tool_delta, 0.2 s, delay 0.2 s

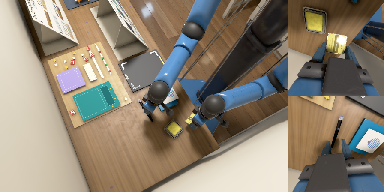R 88 956 338, -8 100 3, 52 2 85, 36. L 311 945 275, 0 100 0, 69 0 72, 63. Base. Camera 1022, 6 92 39, 100 -6 0

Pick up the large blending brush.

R511500501496492549500 L500500500500500500490 B500500500
